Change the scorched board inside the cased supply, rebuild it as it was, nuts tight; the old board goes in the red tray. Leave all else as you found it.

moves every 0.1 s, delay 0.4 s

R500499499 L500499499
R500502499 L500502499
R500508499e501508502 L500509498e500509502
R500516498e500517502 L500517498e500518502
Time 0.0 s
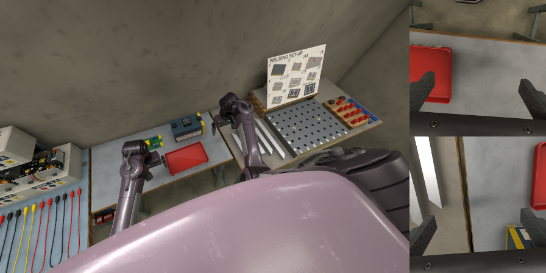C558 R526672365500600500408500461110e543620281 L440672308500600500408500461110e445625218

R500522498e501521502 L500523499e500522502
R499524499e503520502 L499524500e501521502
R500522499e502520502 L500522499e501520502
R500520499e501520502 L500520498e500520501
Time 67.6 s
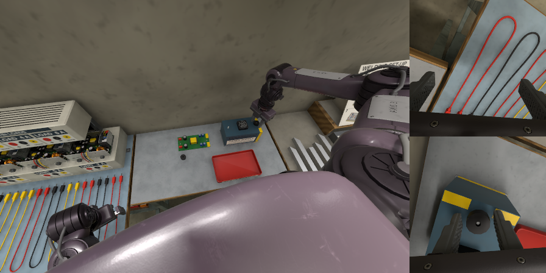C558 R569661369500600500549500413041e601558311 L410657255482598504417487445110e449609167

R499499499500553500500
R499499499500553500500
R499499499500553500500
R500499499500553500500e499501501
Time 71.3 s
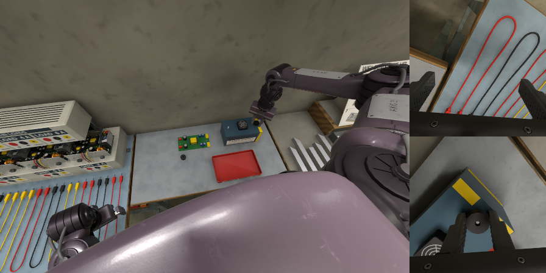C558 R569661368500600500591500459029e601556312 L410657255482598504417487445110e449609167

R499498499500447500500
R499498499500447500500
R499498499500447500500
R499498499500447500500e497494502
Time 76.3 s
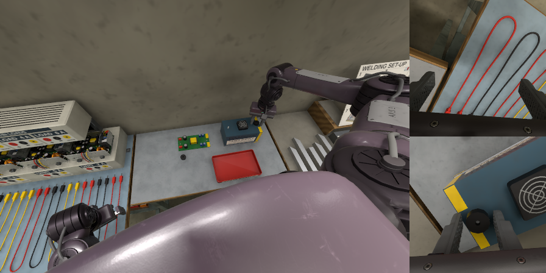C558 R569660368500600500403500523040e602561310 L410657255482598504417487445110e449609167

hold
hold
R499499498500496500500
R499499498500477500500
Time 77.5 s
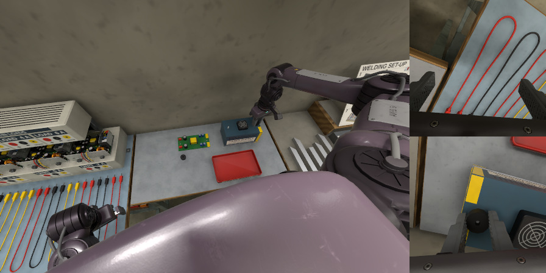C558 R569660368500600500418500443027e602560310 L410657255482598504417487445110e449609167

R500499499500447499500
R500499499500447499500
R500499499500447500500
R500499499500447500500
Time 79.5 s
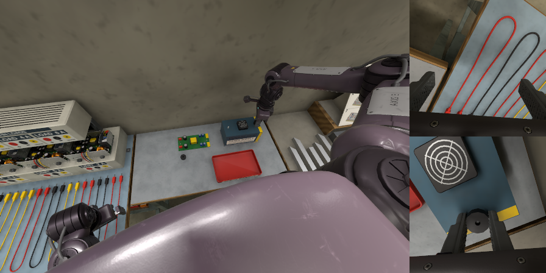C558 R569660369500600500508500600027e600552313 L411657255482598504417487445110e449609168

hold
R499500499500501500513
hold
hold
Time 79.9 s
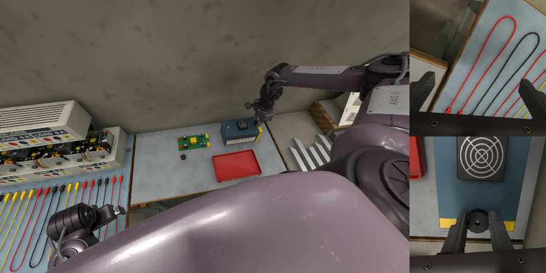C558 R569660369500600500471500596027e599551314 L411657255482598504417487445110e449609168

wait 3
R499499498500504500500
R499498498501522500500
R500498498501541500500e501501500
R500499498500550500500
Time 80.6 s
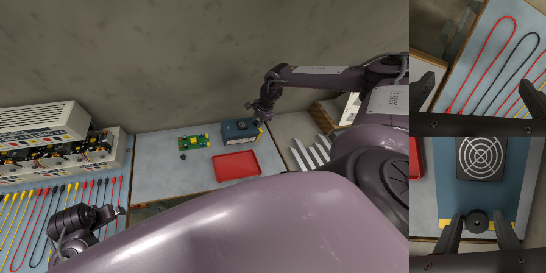C558 R569660369500600500471500596040e599551314 L410657255482598503417487445110e449609168

R499499499500552500500
R500499499500552500500
R500499499500551500500
R500499498500552500500
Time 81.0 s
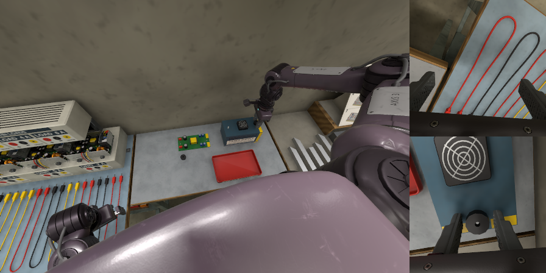C558 R569660368500600500503500600040e600552313 L411657255482598504417487445110e449609167

R499499499501552500500
R499499499501551500500e500502500
R499499498500551500500
R499499499500552500500
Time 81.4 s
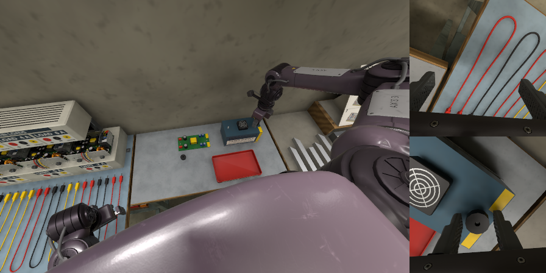C558 R569660368500600500573500569040e600554312 L411657255482598504417487445110e449609167

R500499499500552500500
R500499499500552500500
R500499499500552500500
R500499498500551500500e499501501
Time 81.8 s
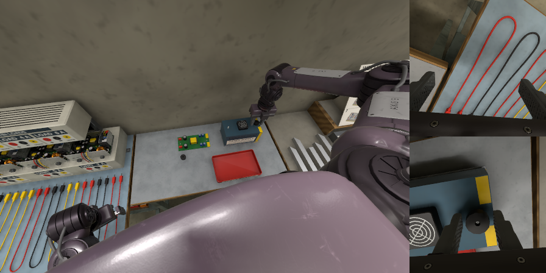C558 R569660368500600500600500498040e601555312 L410657255482598504417487445110e449609167

R500499498500552500500
R499498499500552500500
R500499498500552500500
R499499499500551500500
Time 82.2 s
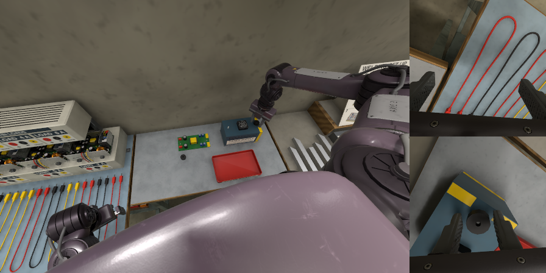C558 R569660369500600500568500427040e601557311 L411657255482598504417487445110e449609167

R499499499500552500500
R499499499500552500500
R500499498500552500500e499501501
R500499498500552500500
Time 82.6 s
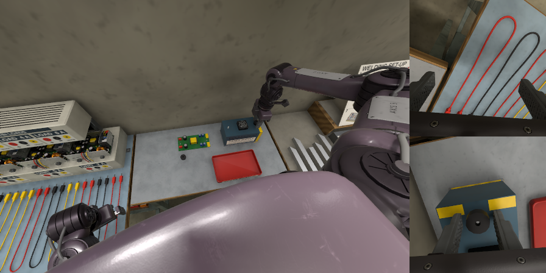C558 R569660368500600500497500400040e602558311 L411657255482598504417487445110e449609167

R499498499500548500500
R499499499500530500500
R499499499
hold
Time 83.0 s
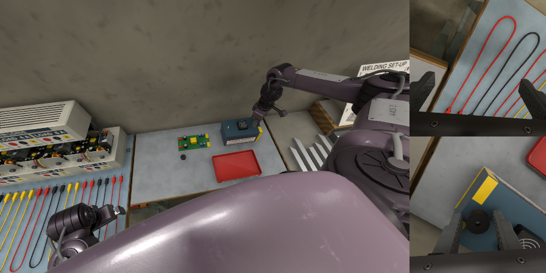C558 R569661368500600500427500432040e602560310 L410657255482598504417487445110e449609167

hold
R500499498500500500481
hold
hold
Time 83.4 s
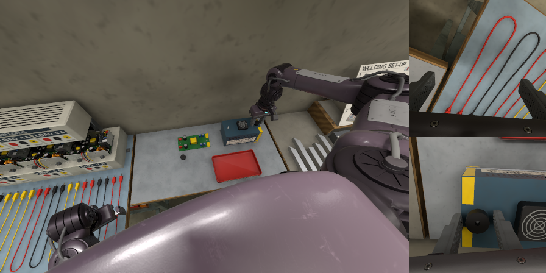C558 R569661369500600500404500472040e602561310 L410657255482598504417487445110e449609167

R499499499
hold
hold
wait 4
R500499499500488500500
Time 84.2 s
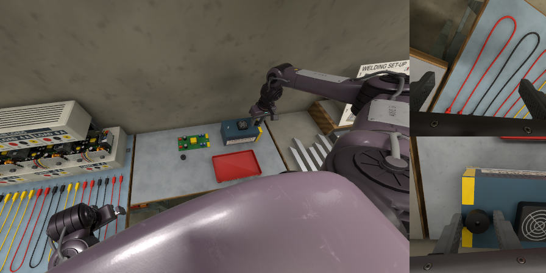C558 R569661368500600500404500471034e602561310 L410657255482598504417487445110e449609167

R500499499500466500490
R500499499501451500500
R500499499501447499500
R500499499500446499500e497495504
R500499499500447500500
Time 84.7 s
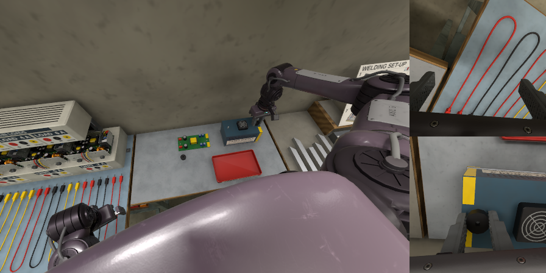C558 R569661368500600500406500465027e602560310 L410657255482598504417487445110e449609167

R500499499501447500500
R500499499501446500500
R500499499500446500500
R500499499501446500500
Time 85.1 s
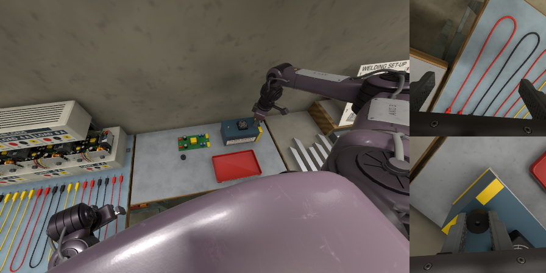C558 R569660369500600500458500409027e601559311 L411657255482598504417487445110e449609168

R500499499501447500500e499495502
R500499499500446500500
R500499499500446500500
R499499499501447500500
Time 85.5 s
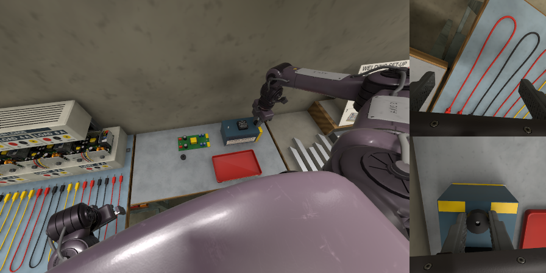C558 R569660368500600500537500407027e601558311 L411657255482598504417487445110e449609168

R499499499500447500500
R499499499500446500500e497494503
R499498499500446500500
R499498499500446500500
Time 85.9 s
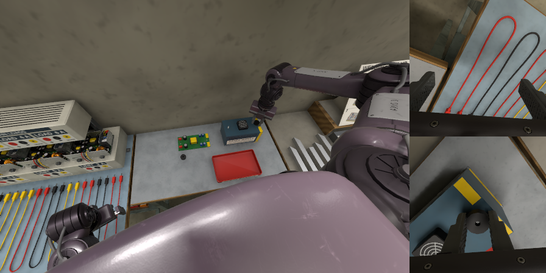C558 R569660368500600500593500463027e601556312 L411657255482598504417487445110e449609168

R499498499500446500500
R499498499500446500500
R499498499500447500500
R499498499500446500500e497494502
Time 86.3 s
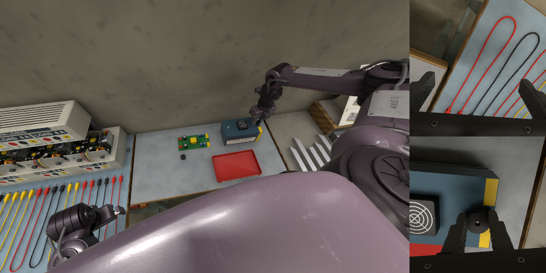C558 R569660368500600500591500542027e600554313 L410657255482598504417487445110e449609168

R499497499500458500500
R499495499500480500500
R500495499
hold
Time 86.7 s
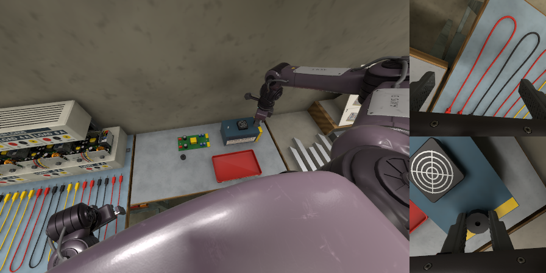C558 R569660368500600500532500595027e600553313 L410657255482598504417487445110e449609167

hold
R500499498
hold
R499496498
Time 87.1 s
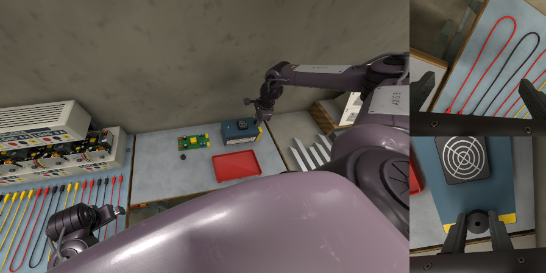C558 R569659369500600500494500600027e600551313 L410657255482598504417487445110e449609168

R499491499
R500481496501506500500
R502467491500517500500
R507469480500525500500
R512487465500529500500
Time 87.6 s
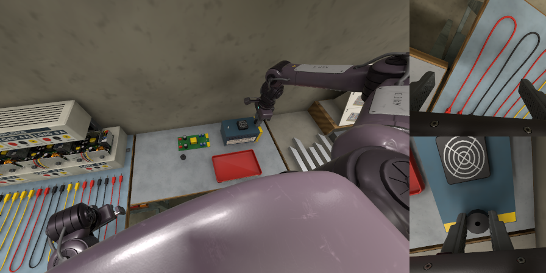C558 R569658368500600500495500600027e600551313 L411657255482598504417487445110e449609167

R516507457500530500500
R516519456500530500500
R515525458500530500500
R514526459500530500500
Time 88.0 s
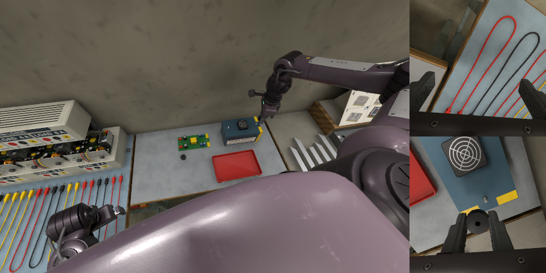C558 R571647363500600501522499597027e606549307 L411657255482598504417487445110e449609167

R513528460500530500500
R513532462500530501500
R511537468500529501500
R508540477500529500500
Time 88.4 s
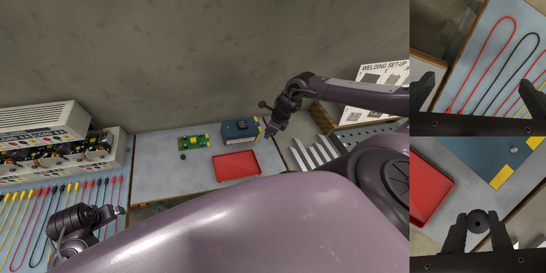C558 R578656344500600501563499577027e615552293 L410657255482598504417487445110e449609168

R505539486500525499500
R502532493500519500500
R500524497501513500500
R500516498
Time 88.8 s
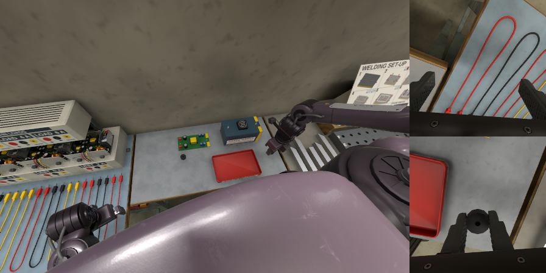C558 R583671330500600500591500542027e619552286 L410657255482598504417487445110e449609168

R500508498
R500502498
hold
hold
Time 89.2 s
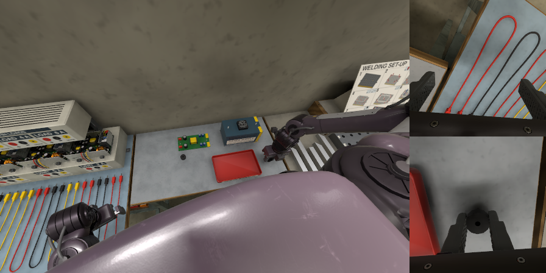C558 R584685327500600500599500517027e615555293 L410657255482598503417487445110e449609168

R499499500
hold
R499499499500500500540
R500499499500500500540
R500499499500500500540
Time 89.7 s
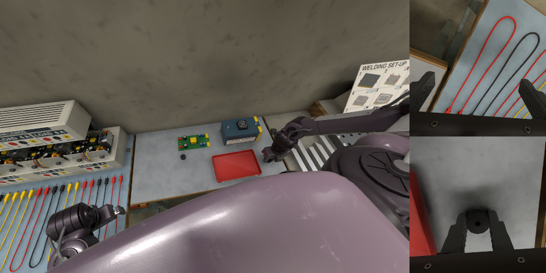C558 R584686327500600500599500517027e614555295 L410657255482598504417487445110e449609168

R500499499500500500538
hold
hold
hold
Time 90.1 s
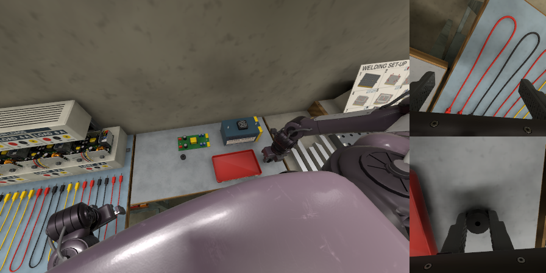C558 R584686327500600500599500517032e614556295 L410657255482598504417487445110e449609168

R499499498
R499495498
R500487499
R498475502
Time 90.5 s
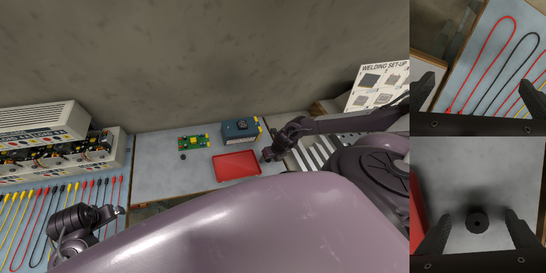C558 R584686327500600500599500517070e614556295 L410657255482598504417487445110e449609168

R494464505
R487460512
R480464520500501500500
R475469526
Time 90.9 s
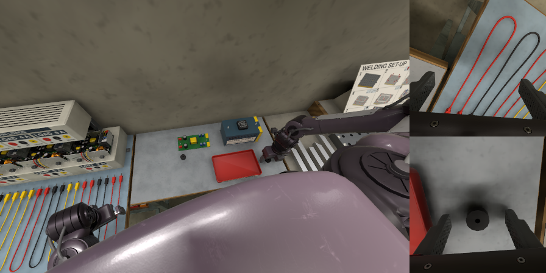C558 R584684327500600500599500517070e615555293 L410657255482598503417487445110e449609168

R473471529
R473472529
R473472528
R473472528
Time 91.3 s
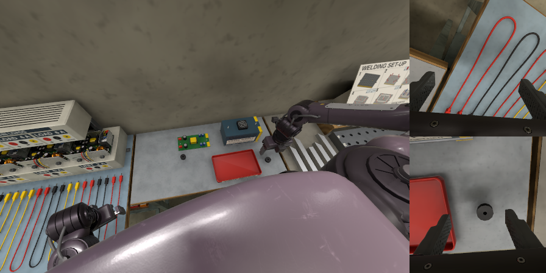C558 R579668333500600501599500516070e617553289 L410657255482598504417487445110e449609168

R473471528
R473472528500501500500
R473473529
R475482526
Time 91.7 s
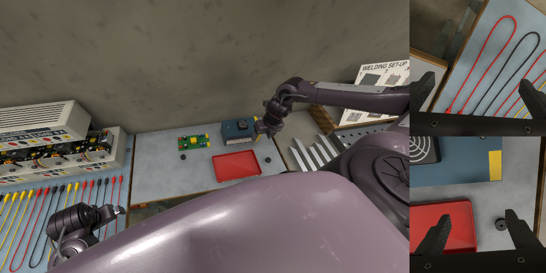C558 R568656345500600500599500516070e613552298 L410657255482598503417487445110e449609168

R480496520
R487507513
R494512505
R499510500
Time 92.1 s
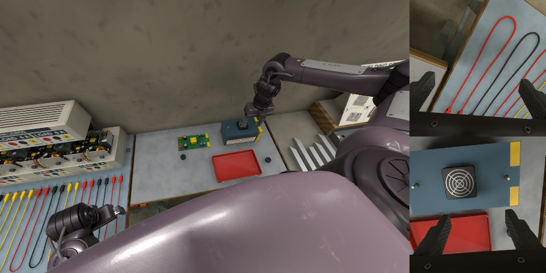C558 R556644359500600500599500515070e604551309 L410657255482598504417487445110e449609168

R500504499
hold
hold
hold
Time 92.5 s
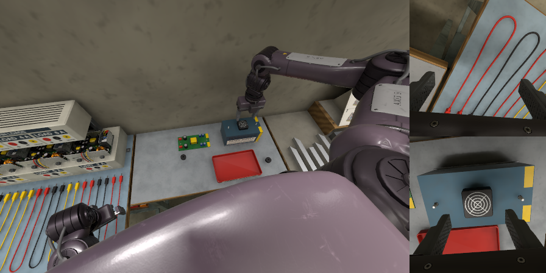C558 R550646365500600500599500515070e598552315 L411657255482598503417487445110e449609167

hold
R500510499
R500521499
R499525499
R499523499
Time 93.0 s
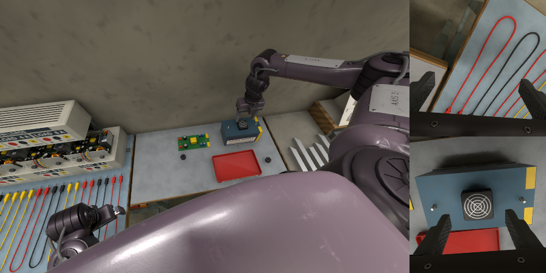C558 R550647365500600500599500515070e597552315 L411657255482598504417487445110e449609167

R500518498
R500512498
R499506498
hold
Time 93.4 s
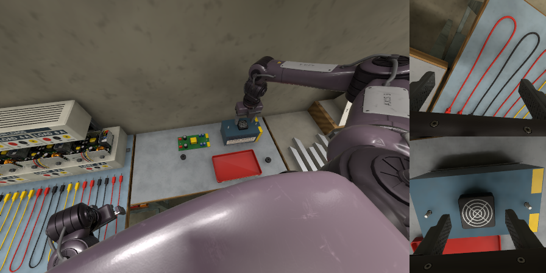C558 R550655366500600500599500515070e595554316 L411657255482598504417487445110e449609167

hold
hold
hold
R500499499500500500468
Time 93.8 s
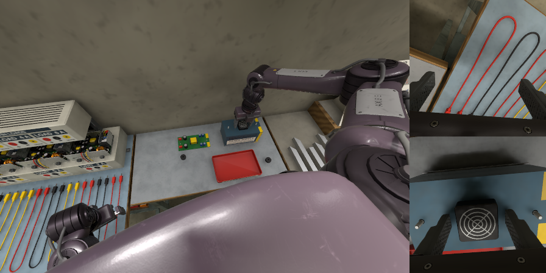C558 R550661365500600500599500515070e594557317 L411657255482598504417487445110e449609167

hold
hold
hold
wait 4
R499492499
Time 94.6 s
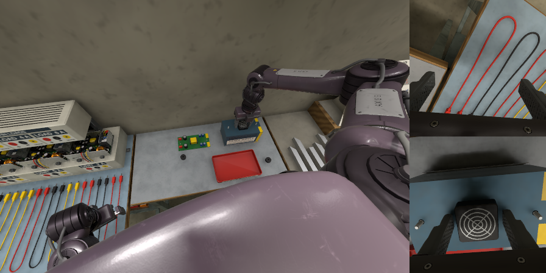C558 R550661365500600500599500515056e594557317 L411657255482598504417487445110e449609167

R499481499
R499470499
R499464498
R500463499
R499465499e503487499
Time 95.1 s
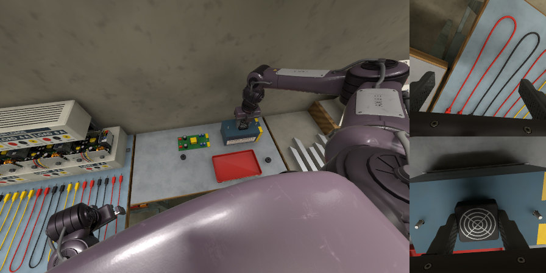C558 R550660365500600500599500515050e594557317 L411657255482598503417487445110e449609167

R499465499e502484498
R499465499e502482498
R497463498500504500500e500480499
R492457496500510500500e496477501
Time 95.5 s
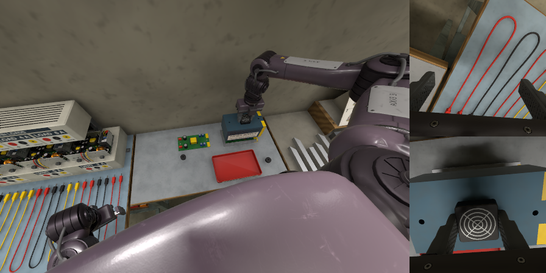C558 R550647365500600500599500515050e597552315 L411657255482598504417487445110e449609167

R480461493500515500500e491474504
R465473490500517500500e481473510
R454488488500517500500e473477515
R451501487500517499500e469487518
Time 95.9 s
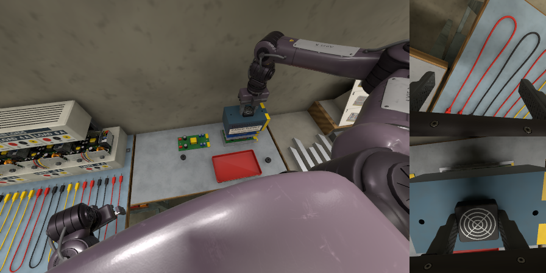C558 R550632365500600500599500513050e599545314 L411657255482598503417487445110e449609167

R451510486500518500500e466496519
R451512486500518500500
R452511486500518500500
R451510486501518501500
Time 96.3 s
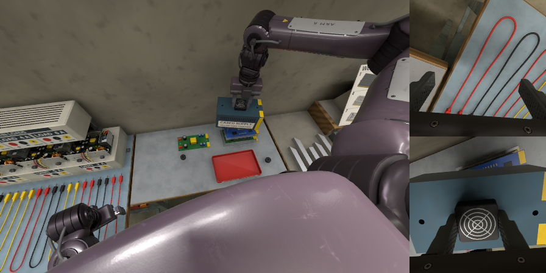C558 R536621362500600500599500488050e591534318 L410657255482598504417487445110e449609168

R451510486501517501500
R451511486500517500500
R451511486500518500500e455507509
R451511486500518500500e453504506
